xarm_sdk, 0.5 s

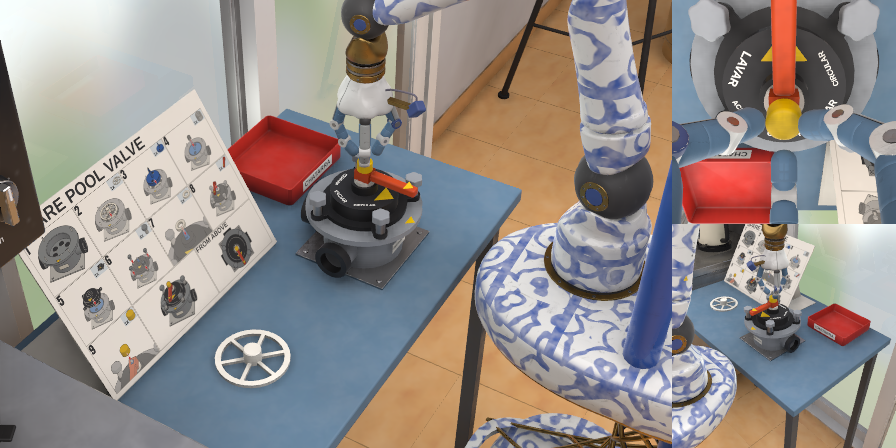R 446 54 195, 0 0 -100, 52 85 0, 24, tips 0 -22 144, 17 10 144, -16 10 144. Base. Camera -188 1262 1195, 38 -66 -64, -87 -49 0
arm.set_servo_cartesian([446.2, 54.4, 195.0, -179.8, -0.1, 148.4])
arm.set_gripper_position(146)
arm.move_thumb(0.0, -22.4, 144.2)
arm.move_index(16.6, 9.5, 143.6)
arm.move_middle(-16.4, 9.5, 143.7)
base.move(0.0, 0.0, 0.0)

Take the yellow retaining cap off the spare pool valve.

arm.set_servo_cartesian([446.3, 54.6, 179.3, -179.8, 0.0, 148.4])
arm.set_gripper_position(148)
arm.move_thumb(0.0, -21.4, 146.6)
arm.move_index(19.8, 11.4, 146.7)
arm.move_middle(-15.4, 8.7, 146.9)
base.move(0.0, -0.1, 0.0)
